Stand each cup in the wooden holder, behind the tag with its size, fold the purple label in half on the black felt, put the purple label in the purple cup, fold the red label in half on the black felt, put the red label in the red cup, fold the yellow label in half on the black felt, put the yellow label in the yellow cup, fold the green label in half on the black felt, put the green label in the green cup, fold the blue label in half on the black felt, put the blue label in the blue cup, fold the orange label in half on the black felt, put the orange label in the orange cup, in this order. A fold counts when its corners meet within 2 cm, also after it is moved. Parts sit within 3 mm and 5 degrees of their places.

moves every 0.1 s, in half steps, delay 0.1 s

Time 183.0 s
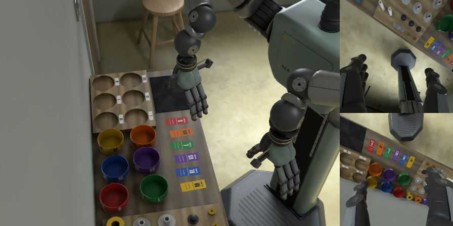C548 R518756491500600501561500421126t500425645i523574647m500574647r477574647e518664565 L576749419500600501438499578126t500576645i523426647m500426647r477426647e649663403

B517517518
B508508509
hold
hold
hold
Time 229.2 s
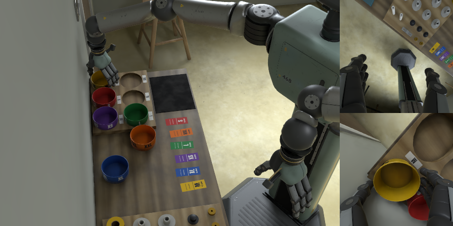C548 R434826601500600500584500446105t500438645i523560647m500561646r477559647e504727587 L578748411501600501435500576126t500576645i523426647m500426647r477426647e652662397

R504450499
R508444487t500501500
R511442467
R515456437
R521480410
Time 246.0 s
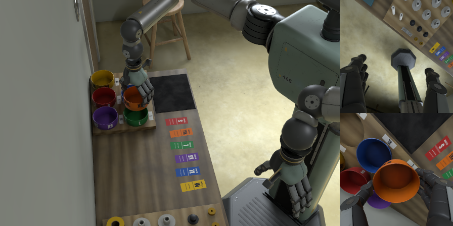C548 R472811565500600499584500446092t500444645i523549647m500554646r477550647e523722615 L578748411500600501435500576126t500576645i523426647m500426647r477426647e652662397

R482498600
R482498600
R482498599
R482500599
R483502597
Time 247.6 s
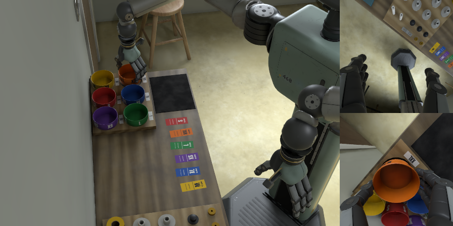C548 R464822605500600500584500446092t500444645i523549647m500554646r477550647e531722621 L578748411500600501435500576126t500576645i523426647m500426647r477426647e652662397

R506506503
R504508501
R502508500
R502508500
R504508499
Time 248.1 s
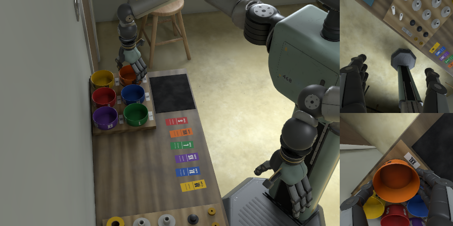C548 R465825606500600500584500446092t500444645i523549647m500554646r477550647e530722621 L578748411501600501435500576126t500576645i523426647m500426647r477426647e652662397

R504508499
R502508498
R502508500
R502510500
hold
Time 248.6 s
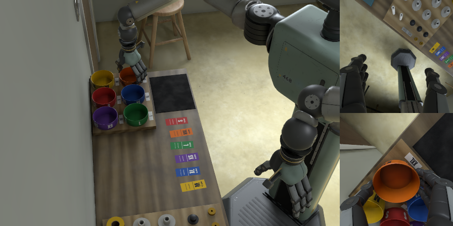C548 R465827606500600500584500446092t500444645i523549647m500554646r477550647e529722620 L578748411500600501435500576126t500576645i523426647m500426647r477426647e652662397

R502496500
hold
hold
hold
R504496499
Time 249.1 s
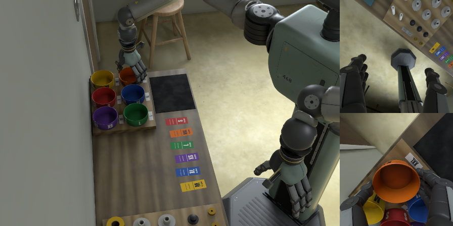C548 R464827606500600500584500446092t500444645i523549647m500554646r477550647e529722620 L578748411501600501435500576126t500576645i523426647m500426647r477426647e652662397

hold
Rt500508501i500498500m500493501r500497500
Rt500502500i500499500m500498500r500499500
Rt500499500i500501500m500501500r500501500
hold
Rt500499500i500501500m500501500r500501500
Rt500499500i500502500m500501500r500502500
Rt500496500i500504500m500504500r500504500
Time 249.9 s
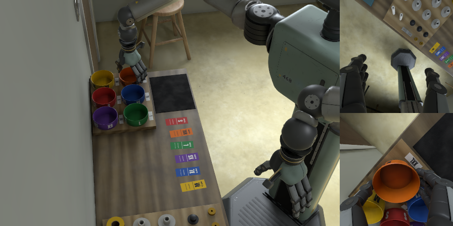C548 R465827606500600500584500446096t500442645i523551647m500556646r477551647e530722621 L578748411501600501435500576126t500576645i523426647m500426647r477426647e652662397

Rt500494500i500508500m500505500r500508500
Rt500497500
Rm500501501
hold
Rm500499500
R502492500m500499500
R504476501
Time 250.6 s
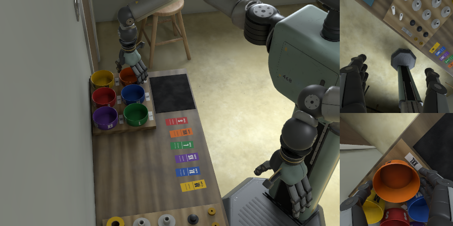C548 R465827606500600500584500446103t500439645i523559647m500560647r477559647e530722621 L578748411501600501435500576126t500576645i523426647m500426647r477426647e652662397

R504460501
R504450501
R504448501
R502452500
R502462500i500501500
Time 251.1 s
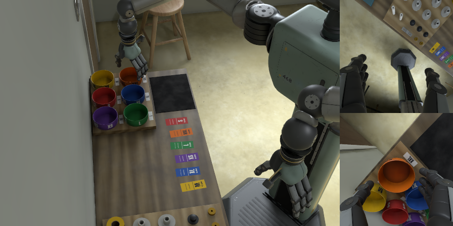C548 R465816606499600500584500446103t500439645i523559647m500559647r477559647e533721623 L578748411500600501435500576126t500576645i523426647m500426647r477426647e652662397

R502480500
hold
hold
hold
hold
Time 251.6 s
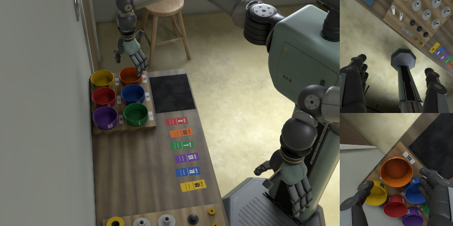C548 R465813606500600500584500446103t500438645i523559647m500560647r477559647e533721623 L578748411501600501435500576126t500576645i523426647m500426647r477426647e652662397

hold
Rt500499500i500504499m500501500r500504499
Rt500495501i500517497m500505501r500514497
Rt500493502i500527493m500510501r500529492
Rt500489500i500533487m500512500r500531489
Rt500493500i500523488m500509499r500528485
Rt500493499i500513491
Ri500508493r500509493
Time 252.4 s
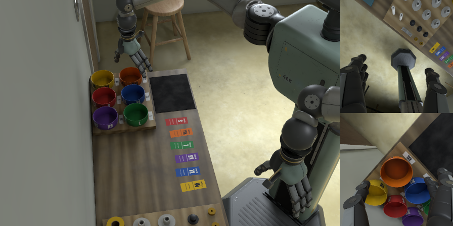C548 R465813606500600500584500446126t500428646i523596635m500573647r477597634e533721623 L578748411500600501435500576126t500576645i523426647m500426647r477426647e652662397

hold
R504498499t500501500m500499500
R512498486t500505500i500502499m500496500
R521496467t500508500m500492500
R534496444500494500500t500509500m500490500e505488505
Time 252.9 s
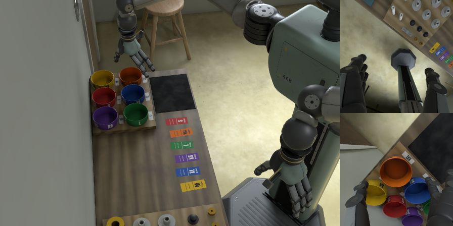C548 R465813605500600500584500446126t500427645i523603629m500572647r477602629e533721623 L578748411501600501435500576126t500576645i523426647m500426647r477426647e652662397

R545496423500484500500t500510500m500490500e504482503
R551498412500480500500t500509500m500490500
R551498410500480500500t500507500m500490500
R553498410498478500500t500506499m500489500
R553498410498478500500t500506499m500489500
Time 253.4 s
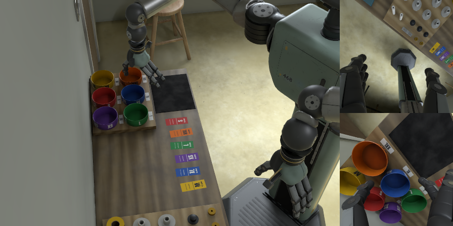C548 R478813582499600500591501459096t500441646i523603629m500555647r477602629e534719624 L578749411501600501435500576126t500576645i523426647m500426647r477426647e651662396

R553498412500480498500t500507500m500489500
R553498412500480498500t500508500m500489500
R553498408500478500500t500508500m500495500
R553498408498478500500t500509500m500495500
R553500412498478498500t500509500
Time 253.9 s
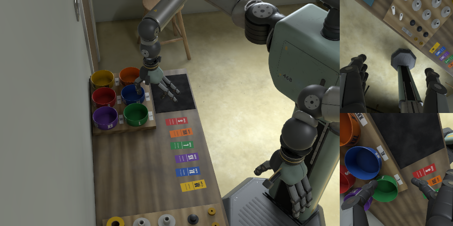C548 R490813560500600500597500476074t500449645i523603629m500541647r477602629e527719619 L578748411501600501435500576126t500576645i523426647m500426647r477426647e651662396

R553504412500478498500t500509500m500497500
R551510410500478500500t500499500m500496500
R551516412500480500500t500499500m500499500
R550522414500480500500t500502500
R550526414500478498500t500504500e445522418
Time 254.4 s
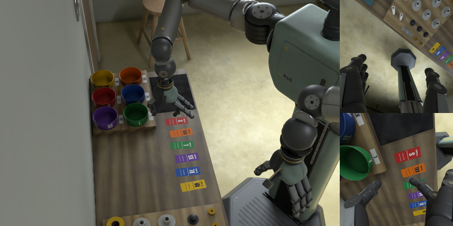C548 R504815536500600500600500496063t500456645i523603629m500537647r477602629e514724605 L578748411501600501435500576126t500576645i523426647m500426647r477426647e651662396

R550526414498478498500e448512408
R551524412498480500500t500501499m500498499e450498396
R550528418500484500500t500504499i500498501m500492499r500497502e454492393
R545534423500490500500t500501500i500499500m500501500r500501500
R537534438t500501500i500501499
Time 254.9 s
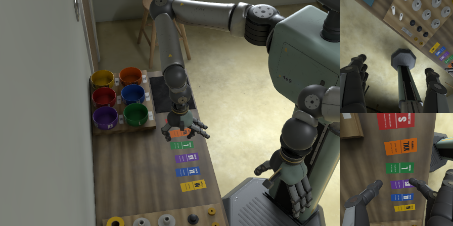C548 R518824511501600500599499516055t500460645i523601630m500533646r477601630e499727574 L578749411500600501435500576126t500576645i523426647m500426647r477426647e652663397

R526532459498498500500
R515520480
hold
hold
R502498500
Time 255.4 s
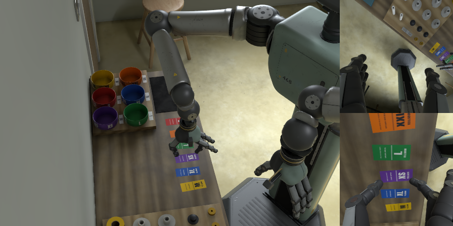C548 R522830503501600500599499517059t500460645i523603629m500537647r477603628e498730566 L578748411500600501435500576126t500576645i523426647m500426647r477426647e652663397

hold
R502502500
R504506501
R506508501502498500500
R506508501
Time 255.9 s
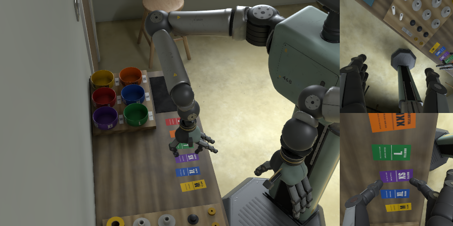C548 R522831503501600500599499517059t500460645i523603629m500537647r477603628e498730566 L578749411500600501435500576126t500576645i523426647m500426647r477426647e652663397

R504510501
R502510500
R502510502
R502510502
R502510502
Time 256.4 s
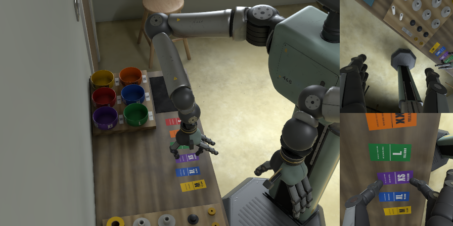C548 R523834503501600501598499518059t500460645i523603629m500537647r477603628e498732565 L578748411500600501435500576126t500576645i523426647m500426647r477426647e652663397

R502510500
R502510500
R502498500
Rt500501500
hold
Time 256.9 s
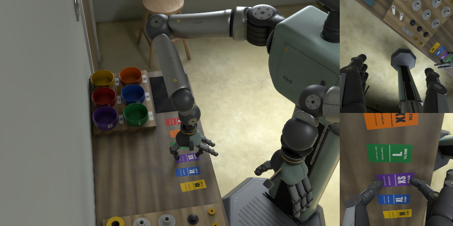C548 R523835503501600501598499518060t500460645i523603629m500538647r477603628e498733564 L579748411500600501435500576126t500576645i523426647m500426647r477426647e652663397

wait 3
R502502500
R502504500
hold
hold
R501504504t500503500m500497500
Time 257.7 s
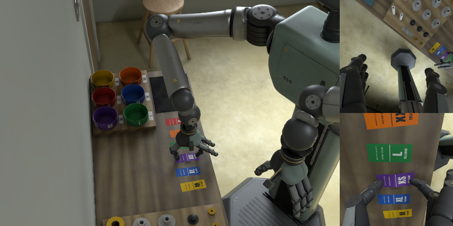C548 R523835503501600501598499518059t500461645i523603629m500538646r477603628e498733564 L579748411500600501435500576126t500576645i523426647m500426647r477426647e652663397

R501504506t500505500m500495500
hold
Rt500505500m500495500
Rt500505500m500495500
Rm500495500
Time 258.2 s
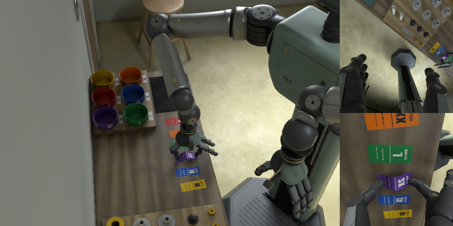C548 R523835504501600500598499518051t500464645i523603629m500533646r477603628e498733565 L578749411500600501435500576126t500576645i523426647m500426647r477426647e652663397

Rt500505500m500496500
Rm500496500
Rt500505500m500496500
Rm500496500
Rt500504500m500496500
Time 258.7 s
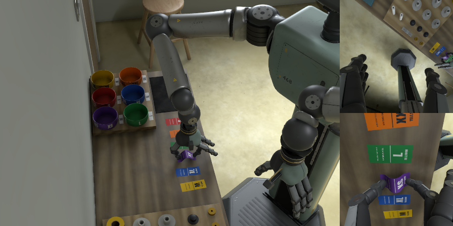C548 R523835504500600500598500518040t500469645i523603629m500527646r477603628e498733565 L578748411500600501435500576126t500576645i523426647m500426647r477426647e652663397

Rt500505500m500496500
Rm500496500
R504502503m500496500
R504498503t500504500m500496500
R504492503t500504500
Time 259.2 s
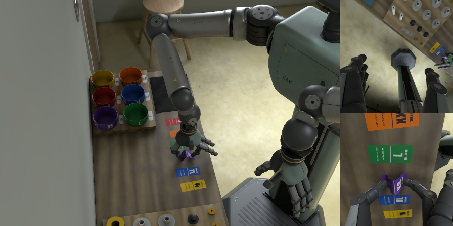C548 R523835504500600500598500518032t500472645i523603629m500522646r477603628e498733565 L578749411500600501435500576126t500576645i523426647m500426647r477426647e652663397

R502488500t500504500m500496500
R502486500t500504500
Rt500504500m500496500
Rt500504500
R502498500t500504500m500496500
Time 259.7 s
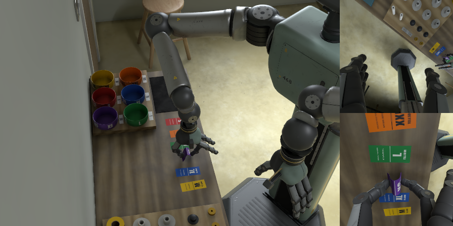C548 R523833504501600501598499518021t500478645i523603629m500517646r477603628e498732566 L578748411500600501435500576126t500576645i523426647m500426647r477426647e652663397

Rt500504500
Rt500504500m500496500
Rt500504500
Rt500504500m500496500
Rt500504500
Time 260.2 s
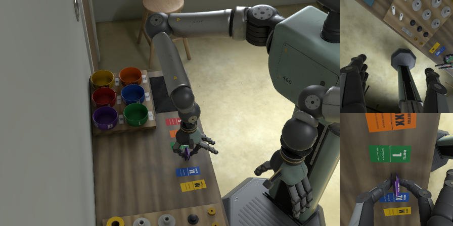C548 R523833504501600501598499518010t500484645i523603629m500511646r477603628e498732565 L578748411500600501435500576126t500576645i523426647m500426647r477426647e652663397

Rt500504500m500496500
Rt500504500m500496500
Rt500504500
Rt500504500m500496500
R502498502t500504500m500496500
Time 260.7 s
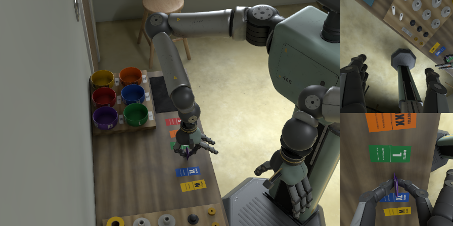C548 R523833504501600501598499518001t500488645i523603629m500507646r477603628e498732565 L578748411500600501435500576126t500576645i523426647m500426647r477426647e652663397

R502500502t500504500m500496500
Rt500505500m500495500
Rt500506499m500494499
Rt500503499m500496498
Rt500507497i500498502m500490495r500498502
Rt500510496i500494505m500485493r500494505
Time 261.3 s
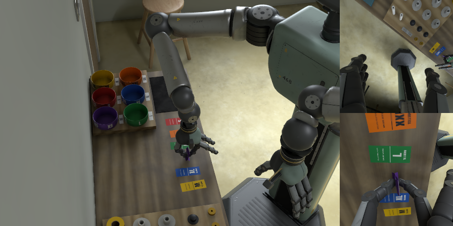C548 R523833504501600501598499518000t500490646i523603629m500507648r477603629e498732566 L578748411500600501435500576126t500576645i523426647m500426647r477426647e652663397

R501486506t500511495i500494505m500482492r500494505
R500466512i500494505r500494505
R499462534i500494505r500494505
R498476570i500494505r500494505
R497490596i500493505r500493505
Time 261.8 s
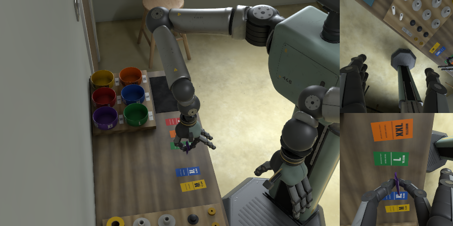C548 R523828509501600501598499518000t500490646i523595636m500507648r477595636e498729570 L578749411500600501435500576126t500576645i523426647m500426647r477426647e652663397

R495498606r500494504
R495500608
R495500606i500497502r500496502
R498500605500500498500r500496502
R496500604501500496500r500496502
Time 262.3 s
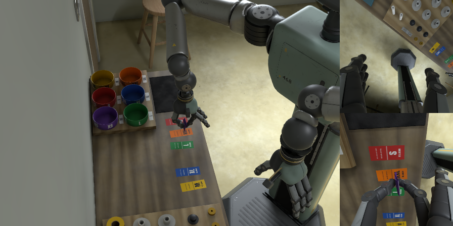C548 R521827538502600500598498518000t500490646i523588641m500507648r477587641e511727601 L578748411500600501435500576126t500576645i523426647m500426647r477426647e652663397

R496500604503500490500r500495502
R494500604505500480500r500495502
R492500604504500474500r500495502
R492502604504502474500i500501499r500496502e546496535
R494502604506502475500
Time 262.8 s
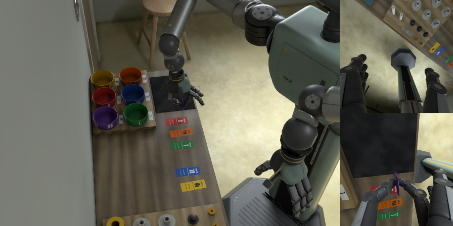C548 R519828567517598502597482517000t500490646i523587641m500507648r477580644e531722622 L578748411500600501435500576126t500576645i523426647m500426647r477426647e652663397

R496500604506502475500i500499500
R494502600506500475500i500497501e498480498
R492506590505500477500i500496502e480478487
R488512569504500482500i500495502e472486480
R485522538i500495502
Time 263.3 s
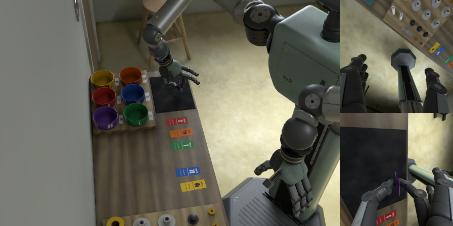C548 R517829593540592506590460515000t500490646i523584642m500507648r477577645e535719624 L578748411500600501435500576126t500576645i523426647m500426647r477426647e652663397

R484524514i500495502
R486516502
R492508499500500500500
hold
R502500498
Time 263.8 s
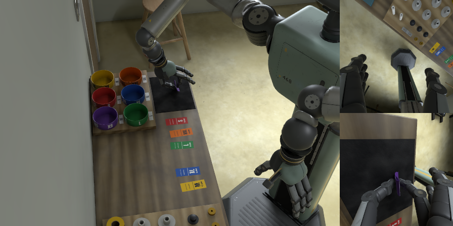C548 R513834596542591506589458515000t500490646i523578645m500507648r477577645e530720621 L578748411500600501435500576126t500576645i523426647m500426647r477426647e652663397

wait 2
R506498501t500508496i500502499m500486493r500503499
R508498501500500502500t500494499i500511495m500502497r500512493
R510496501t500481500i500515491m500520499r500514492
R508494501t500475500i500517489m500527499r500521486
R506494499t500475500i500513491
